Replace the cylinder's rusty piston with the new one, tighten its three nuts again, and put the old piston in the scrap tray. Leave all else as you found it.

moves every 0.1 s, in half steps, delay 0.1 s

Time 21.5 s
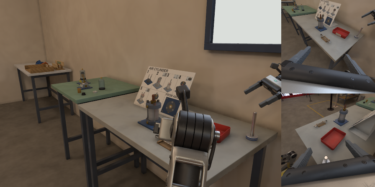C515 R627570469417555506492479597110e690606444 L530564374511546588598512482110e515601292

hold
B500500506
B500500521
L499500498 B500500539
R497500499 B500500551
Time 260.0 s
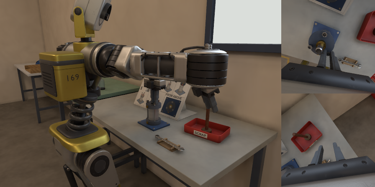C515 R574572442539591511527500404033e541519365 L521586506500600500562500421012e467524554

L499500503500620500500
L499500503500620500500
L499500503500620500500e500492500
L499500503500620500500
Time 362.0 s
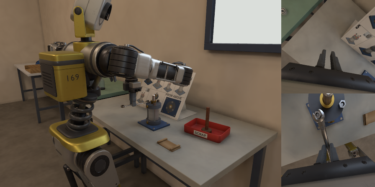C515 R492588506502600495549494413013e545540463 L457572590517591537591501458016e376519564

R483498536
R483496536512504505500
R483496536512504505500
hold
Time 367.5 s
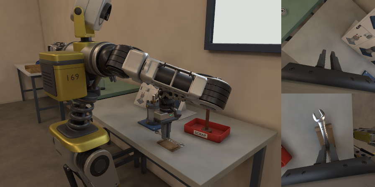C515 R530612459498600498420497440012e556542394 L457573591517591537591500458016e376519564

R498506501
R498514501
R498520501
R500522500
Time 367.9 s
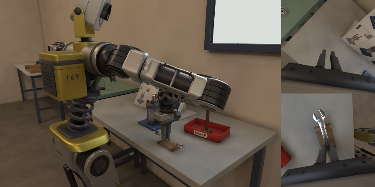C515 R530613459498600498420497440012e556543394 L457573591517591537591500458016e376519564

R500518500
R500512500
hold
hold
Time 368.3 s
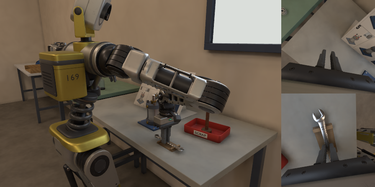C515 R530617459498600498420497440012e556545395 L457573591517591537591500458016e376519564

hold
R500502500501500502516
hold
hold
hold
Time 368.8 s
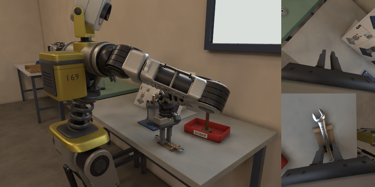C515 R530617459498600497420497440027e556545395 L457573591517591537591500458016e376519564

R500496500502500499500
R500490500501500497500
R502478499502498495500
R504464500503496494500
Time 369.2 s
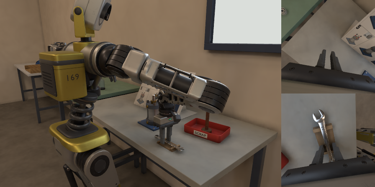C515 R530616459499600498420498440028e556545394 L457573591517591537591500458016e376519564

R512452498504492491500
R524442494505482488500
R540434490504470486500
R554432487503460485500
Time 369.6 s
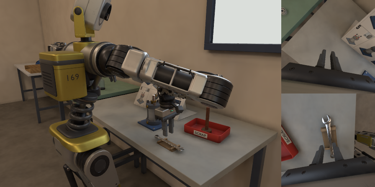C515 R534605458506600502427506432028e556540391 L457573591517591537591500458016e376519564

R565434486502454483500
R571432485501450481500
R570430483499450480500
R568428480498450479500
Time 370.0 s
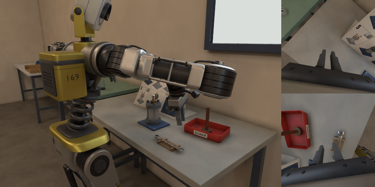C515 R548590455518598508456515411028e553530381 L457573591517591537591500458016e376519564

R561432479496452480500
R548440479495458482500
R532454483495470487500
R513470486497480490500
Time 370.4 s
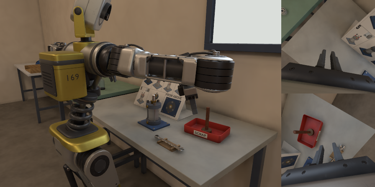C515 R559577451527596513487517402028e548523372 L457573591517591537591500458016e376519564

R502484490499488494500
hold
hold
R500500500
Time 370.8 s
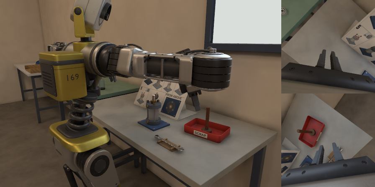C515 R561573449530594514498516401028e545521369 L457573591517591537591500458016e376519564

hold
hold
hold
hold
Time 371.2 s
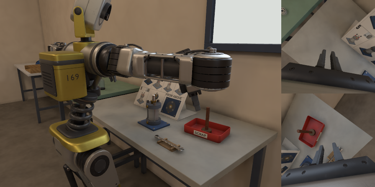C515 R561573449530594514497516401028e545521369 L457573591517591537591500458016e376519564

hold
hold
hold
hold
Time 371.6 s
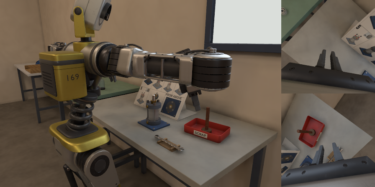C515 R561573449530594514497516401028e545521369 L457573591517591537591500458016e376519564

done
